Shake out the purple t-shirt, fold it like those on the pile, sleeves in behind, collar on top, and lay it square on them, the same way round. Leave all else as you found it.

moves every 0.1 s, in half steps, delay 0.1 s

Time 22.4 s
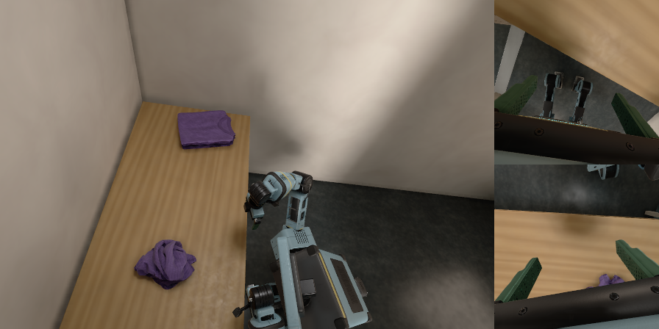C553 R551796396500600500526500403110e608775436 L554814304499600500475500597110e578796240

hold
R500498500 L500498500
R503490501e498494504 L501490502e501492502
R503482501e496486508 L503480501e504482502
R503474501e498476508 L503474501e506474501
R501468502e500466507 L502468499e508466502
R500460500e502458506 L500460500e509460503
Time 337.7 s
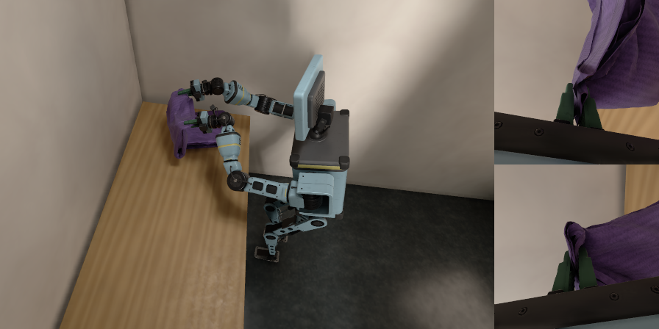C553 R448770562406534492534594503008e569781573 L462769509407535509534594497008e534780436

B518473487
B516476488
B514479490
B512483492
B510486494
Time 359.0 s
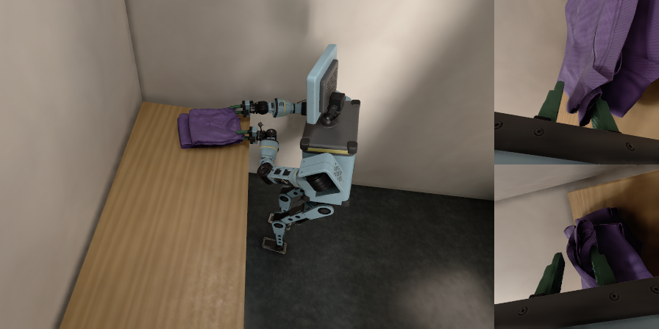C553 R524834610403523497523597500045e654812612 L536832555404523514522597496044e579813471

hold
hold
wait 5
R506500501 L504500499
R510500501 L509500499
R516500502 L516500499
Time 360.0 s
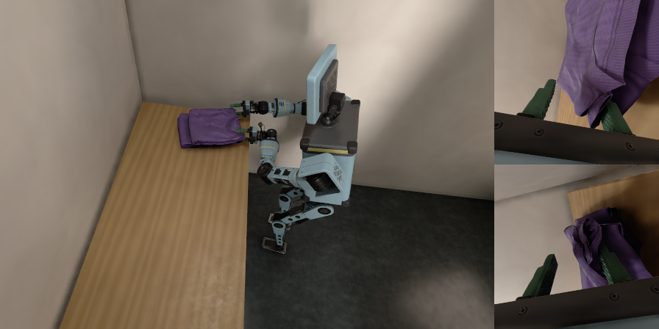C553 R525834610403523497523597500060e655812612 L536832555404523514522597496060e579813471

R520502501 L521500498
R522502500 L522500497
R520500501 L519500497
R516500499 L515500497
R512500500 L512500500
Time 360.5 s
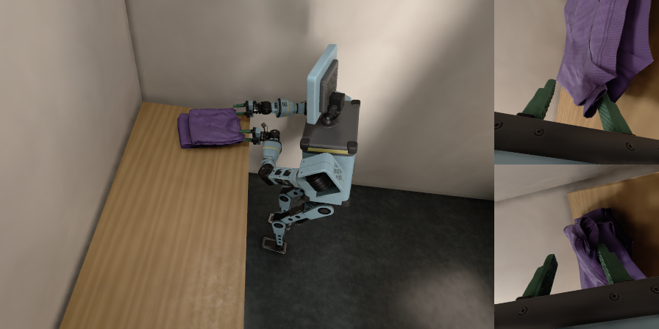C553 R530834610403523497523597501060e659812612 L541832555404523514522597496060e581815471

R506500501 L506500498
hold
L500502500
hold
L500500500
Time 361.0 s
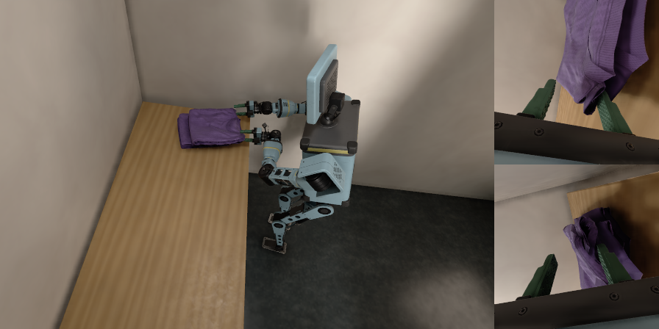C553 R531834610403523497523597501060e661812612 L542832554404523514522597496060e581815471

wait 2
R506500501 L506500498
R510500501 L513500498e498498501
R517500501 L519500497
R520500501 L522500497
R520500501 L524500496
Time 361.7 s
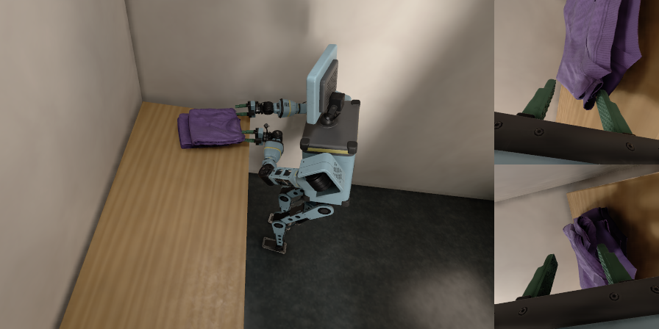C553 R534834610403523497523597501060e663811612 L546832554404523514522597496060e581815471

R519500500 L522500497
R517504501 L519502497
R516508502 L518506498
R513510501 L512508500
R510512501 L507510500
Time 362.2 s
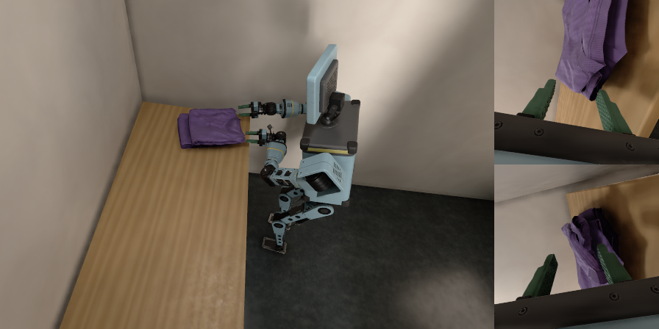C553 R539835610403522497522597501060e668811612 L551833553404523514522597497060e584817471

L504508499
hold
hold
hold
R500506500 L498502504500502500500
R498510501 L496506508500506500500
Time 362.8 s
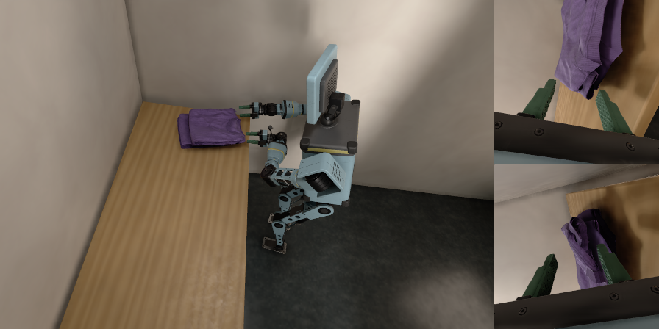C553 R540836610403522497522598501059e669811612 L552834553404523514522597497060e585817471

R498514501 L493510512500510500500
R497518502 L491514515500512500500
R495524503 L490514518500512500500
R492524503 L490514518500512500500
R491522501 L489514517500512500500
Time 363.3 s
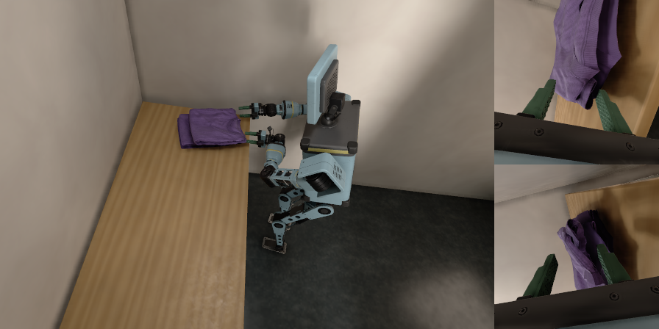C553 R540838611402522497522598501059e669811612 L550837557405522523522597495060e583817469

R488518500 L487512516500512500500
R484512498 L481506510
R480506499 L476502506
R477504498 L474500505
R474504498 L474500505
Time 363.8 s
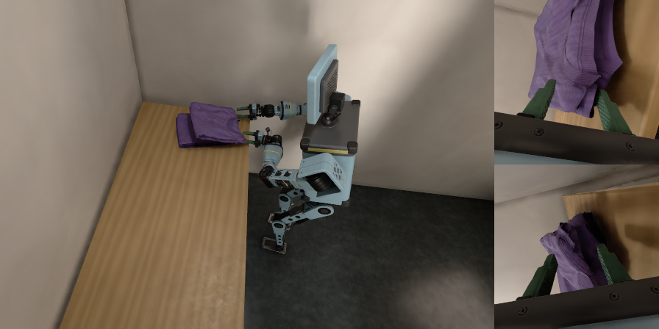C553 R537841612403522497522598501060e665812611 L547839559407523529521597492060e581816468

R474504498 L473500503
R476504499 L473500503
R477506498 L475502502
R477504498 L475502502
R480504499 L478500503e487490499
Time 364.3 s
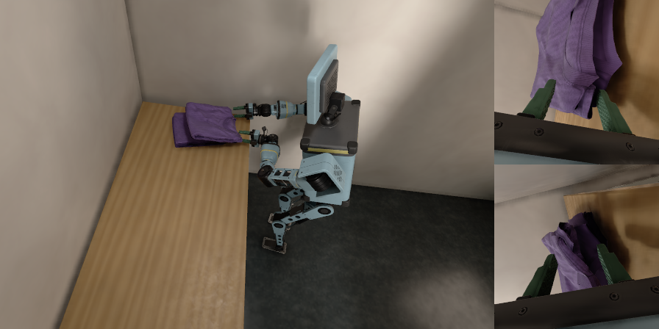C553 R531841612403522497522598501059e659812612 L541839560407523529521597492060e579815468

R484504498 L484500501
R491506497 L490502499
hold
hold
hold
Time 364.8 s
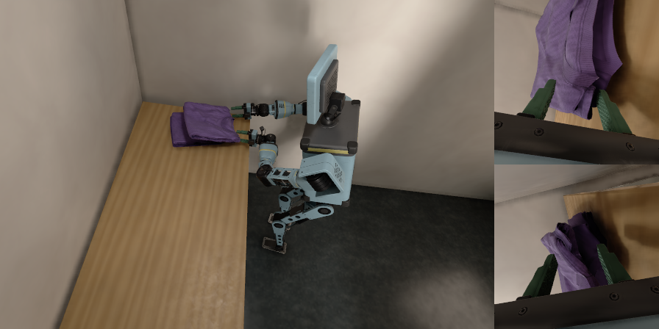C553 R528841612403522497522597501059e656812612 L538839560407522529521597493060e577814468

hold
hold
hold
hold
hold
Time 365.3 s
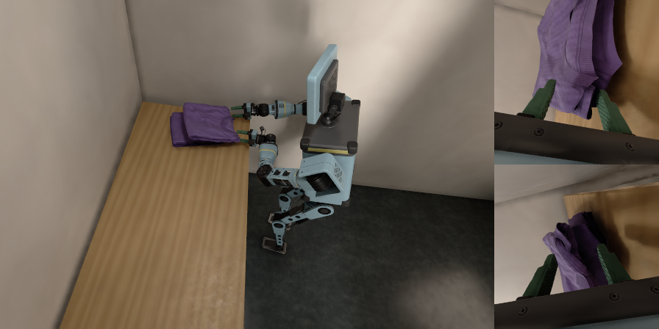C553 R528841612403522497522597501059e656812612 L538839560407522529521597493060e577814468

hold
hold
R499502498 L498498501
R499498498 L498496501
R499496498 L498492501
R499494498 L498488501
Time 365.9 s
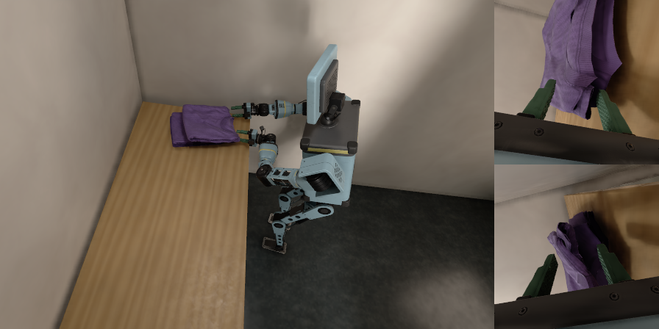C553 R527840612403522497522598501059e656812612 L538838560407522529521597493060e577814468

R499494498 L498488501
R500494500 L498488501
R502494499 L501488502
R502494499 L501488502
R502490499 L503486501
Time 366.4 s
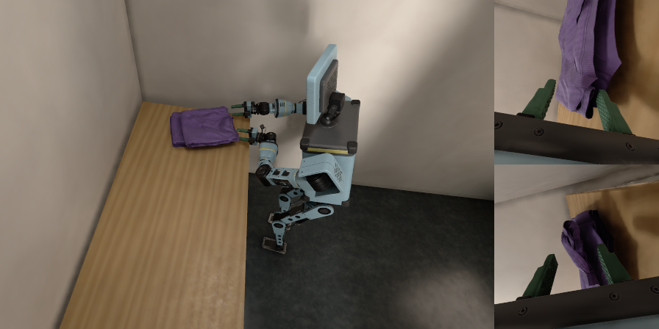C553 R527837612403522497522597501060e656811613 L537835560407522529521597493060e576813468

R504488499 L504486499
R504488499 L504490499
R506490501 L506492498
R507492500 L508492497
R509494499 L508494497
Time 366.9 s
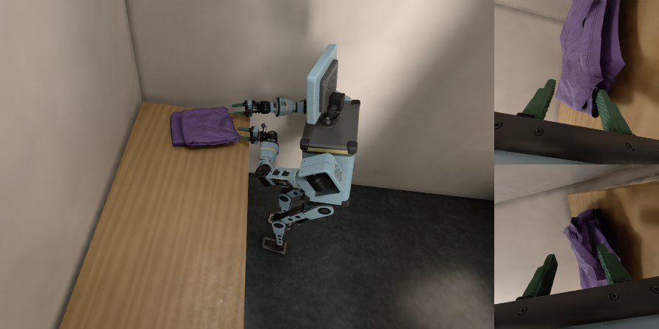C553 R529834612403523497523597501060e658810614 L539832560407522530521597493060e576813468

R509496499 L509494496
R509496499 L511494495
R511496498 L514496496
R512496500 L513498494
R512498500 L511500495
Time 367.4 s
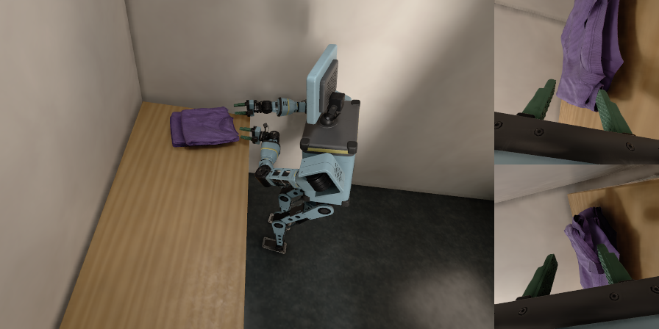C553 R531833611403523497523597501060e661810614 L542830559407522530521597493060e576814467

R507500500 L508500497
L503500498
R500500500
hold
hold
R503500498497500499520 L499496491502502492530
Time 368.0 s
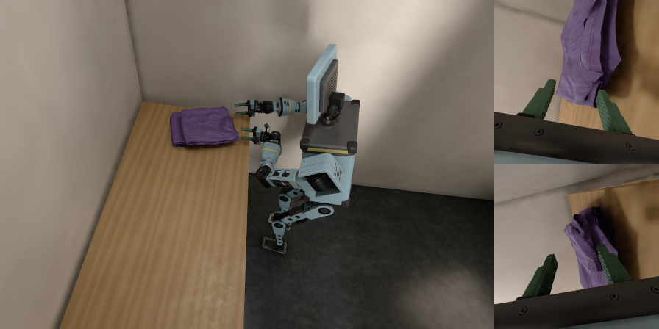C553 R533833611403523497523597501060e662810614 L543830558407522529521597493060e576814466

R505500497492502498500 L497490481503504483500
R507500496485504495500 L494486468506504477500
R508502495482504495500 L492482462508506468500e471500452
R509502496482502495500e508502497 L491480461509506466500
R508502495482502495500e508500497 L491480461509506466500
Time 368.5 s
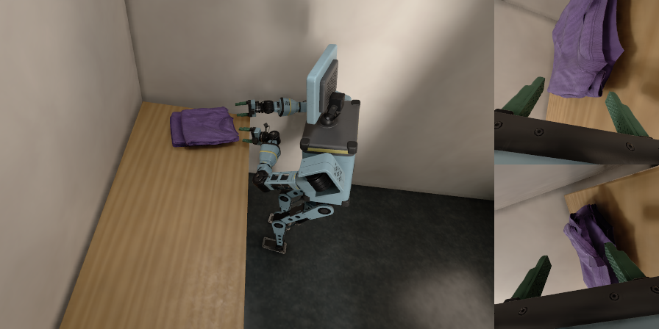C553 R534833611403525497525596490080e664810614 L542827552414537534538592496090e572815458

R510504493480504494500e507500500 L493484459507506467500
R508502495481504496500 L491484461508506468500
R508502495482504495500 L490490459508500468500
R506498494484504494500 L488490460510494472500
R506504494484502494500 L485494459511486473500
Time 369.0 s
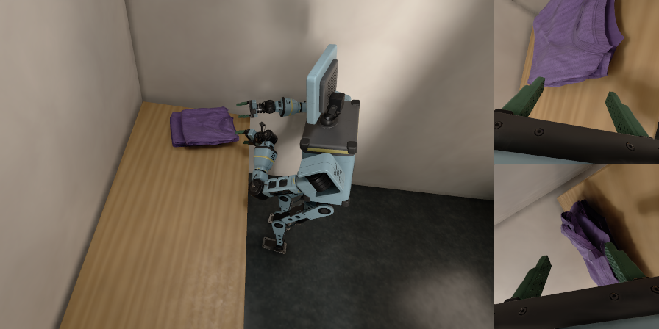C553 R537833609404529495529592473080e666810613 L540823540431559542565576500090e567816445

R506504494485502495500 L481496457511478476500
R506502494485504495500 L481494457510474479500
R504502492485504495500 L481496457511472481500
R506502494487504494500 L479496457511472481500
R506504494487504494500 L477498458510474479500
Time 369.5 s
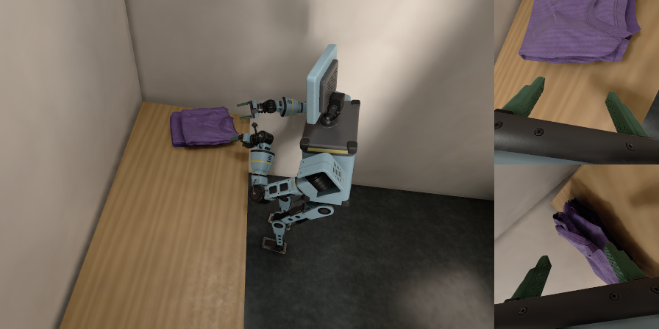C553 R538834607406533494532585458080e667810613 L535821529438570536578558523090e569818439

R504506492485502495500 L477498458510474479500
R504504492485502495500 L477496458510474479500
R504504492487504494500 L476496460510474479500
R504504492485504495500 L476498460510474479500
R504504492485504495500 L476500460510474479500
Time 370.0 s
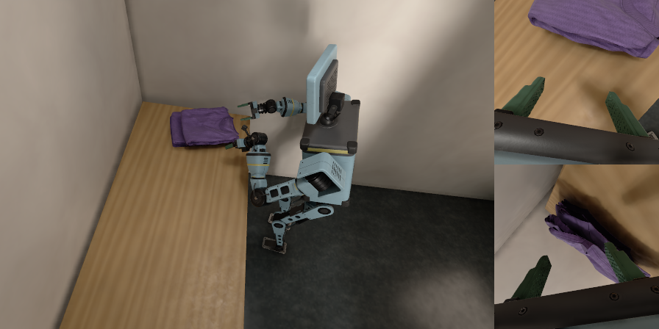C553 R540835605407537492535577446080e667811612 L528820517445578529579538548090e571820437

R504504492486504493500 L476498460510474479500e500500493
R504504492485502495500 L476496460510474479500e498498494
R504504492485502495500 L475496462511472481500
R504506492487504494500 L476498463512472478500
R503504493487504494500 L476498463512474478500
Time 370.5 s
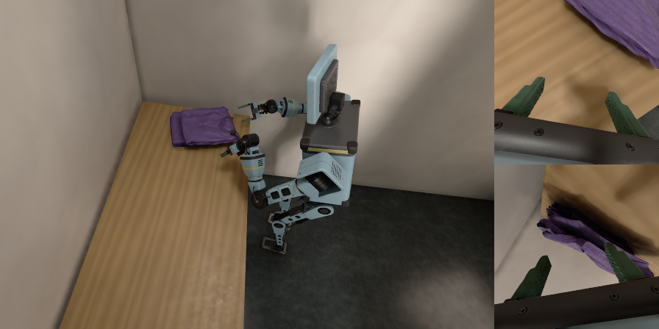C553 R541836603409540489537566435080e668812611 L522820506455586525570516570090e571821436

R503504493485504495500 L476496463511474481500
R504504492485504495500 L475496462508474480500
R503506491487504494500 L473496463508472483500
R503504493487504494500 L473494463507468488500
R503504493487506494500 L473494463503466491500
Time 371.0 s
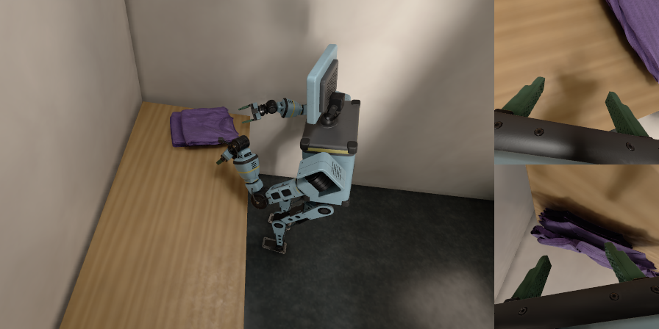C553 R542837601410543487537555425080e668813609 L515819495466591524551496586090e571820437

R504504492487506494500 L473494463502466492500e487490494
R504504492486506493500 L472494461502466492500e477484477
R503504493486506493500 L472494461503466491500e471478464
R503504493487506494500 L472494461503466491500e470474462
R503504493487504494500 L472494461503464491500e472474465
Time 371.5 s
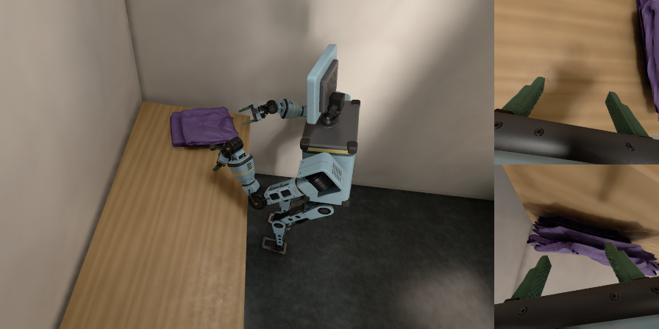C553 R543839599412546486535542416080e668816607 L507817485468593517520489597090e566816433

R503504493487504494500 L472496465503466491500e476476470
R503504493487506494500 L472496465504466492500e477474472
R503504491487506494500e499514484 L471494464503466493500e481474474
R503506491487506494500 L471492464503466491500e480474477
R503506493487506494500 L472494465503468491500e481474482
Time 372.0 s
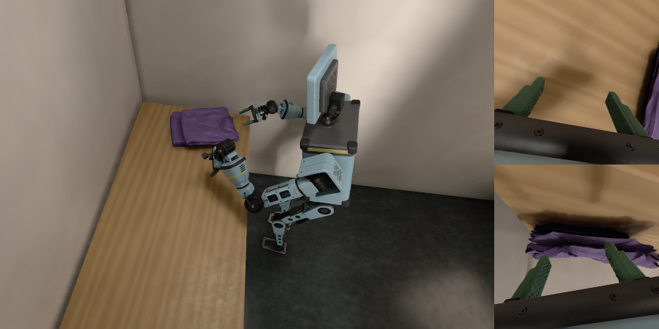C553 R544840597414549485533529410080e668818604 L499816475472595510485485598090e559809424

R503506493487506494500 L471496464503466491500e483476482
R503504493487506494500 L472494465503466491500e483476485
R503506491486506493500 L472494465503466491500e484476487
R502504492487506494500 L471494467504466492500e485476491
R503504493487506494500 L471494467504466492500e486476493
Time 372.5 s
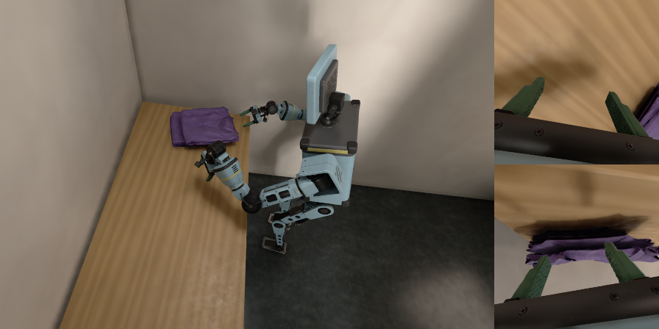C553 R545841595416552483528515405080e667821601 L492814465479598505453485587090e554802420

R503506493487504494500 L471496467503466491500e485476495
R503504493487504494500 L472494468502468492500e486476500
R501504494489504495500 L478494474503474493500e488480500
R501502494493504497500 L483496482502482496500
R501502497496502498500 L492498491501490497500
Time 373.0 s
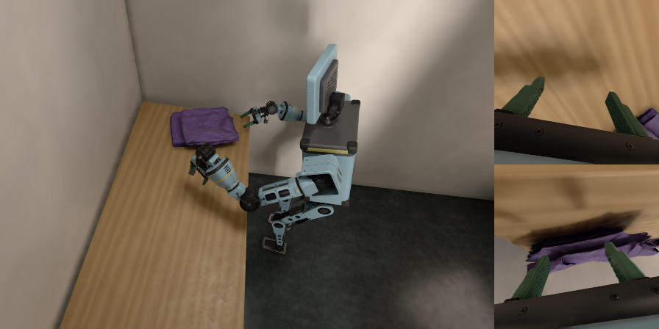C553 R545842593418554481524502403080e666822600 L484813456485599503428487568090e550796419

hold
hold
hold
L500502500
R501500497 B501500499
B501501498
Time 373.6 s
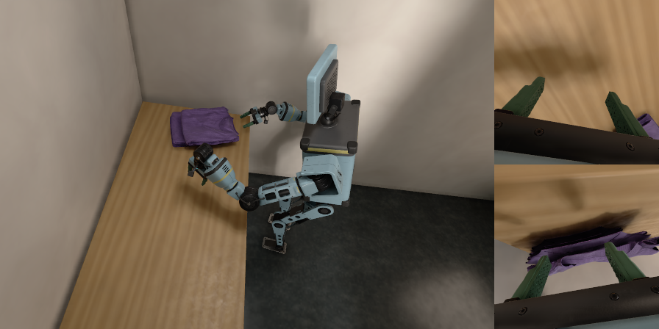C553 R545843592419555480523500403080e666822599 L483813455487599503425488565090e550795419

R498500497500498500500 B502501497
R498500494 B503501495
R497500492500498500500 B503502493
R496500491500496500500 B504503492
R497498488500496500500 B505503491
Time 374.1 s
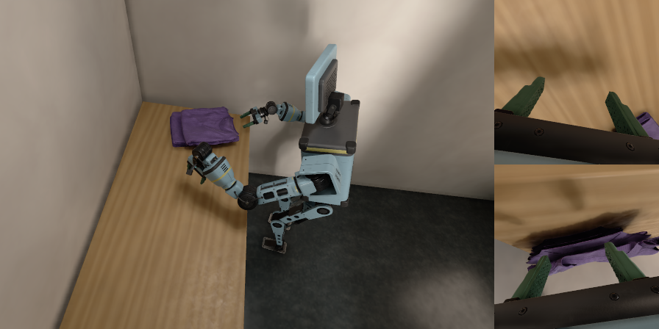C553 R545843592419555481523500403080e666822599 L481813457487599503426488566090e548795421

R497500488500496500500 B505503490
R496500486500494500500 B506503488
R497500485500494500500 B507504487
R495500484500494500500 B507504486
R494500480500494500500 B508505484
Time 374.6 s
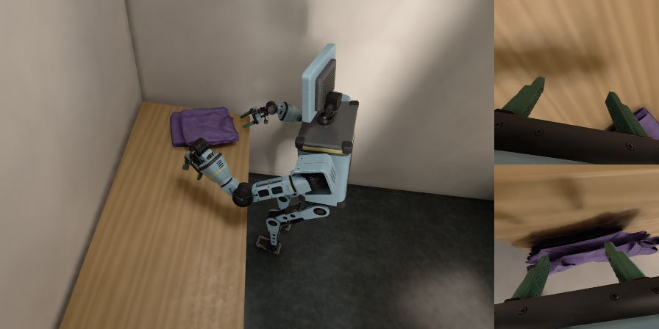C553 R545842592419555480524500403080e666822598 L477813464487599503429488569090e541795424

R496500479500494500500 B509505483
R494500480500494500500 B509505483
R493500478500492500500 B509505482
R495500477500492500500 B510506480
R495500477500492500500 B510506479
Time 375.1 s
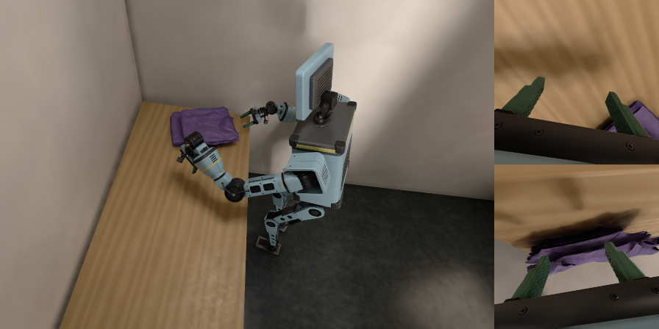C553 R545842592419555480524500403080e666823595 L470813474487599504434488574090e532795430

R494500476500492500500 B511506479
R494500476500490500500 B511506479
R492500474500490500500 B511506478
R494500473500492500500 B512507477
R495500470500490500500 B512507476
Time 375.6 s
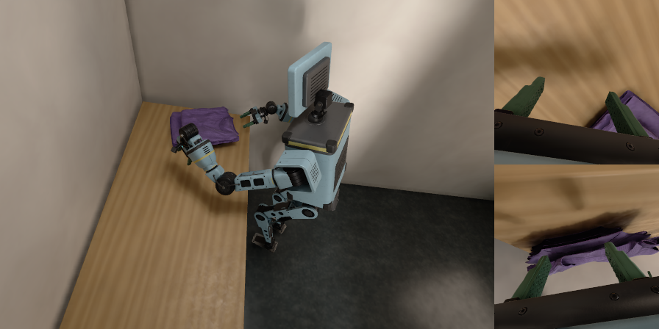C553 R545843593419555480524500403080e666823593 L463813488487599505440488579090e521795439

R491500472500490500500 B512507476
R492500474500490500500 B512507476
R493500471500490500500 B512507476
R493500471500490500500 B512507476
R493500471500490500500 B513507476
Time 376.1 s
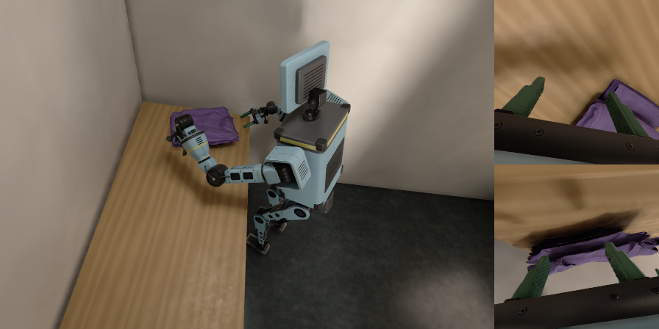C553 R546843592419555481523500403080e665823590 L456813503488599506448488584090e509795449

R494500473500490500500 B513507476
R492498474498490501500 B512507476
R494498473498490501500e491506494 B512507476
R494500473500492500500 B512506477
R492500474500492500500 B511506478
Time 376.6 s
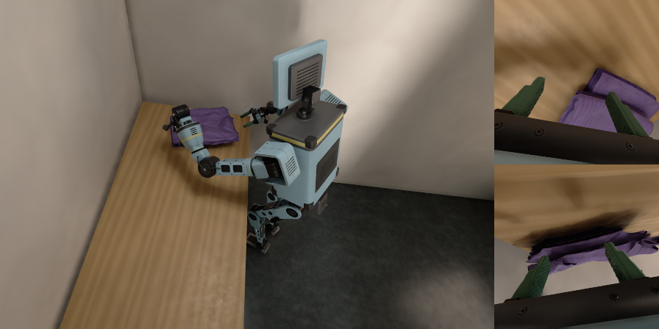C553 R546842593418554480524500403080e665824586 L451813520489599508456488589090e499795461

R492500474500490500500 B511507478
R495500474500490500500 B511507478
R495500474500492500500 B511506479
R495500477500492500500 B510505480
R494500480500492500500 B510505481
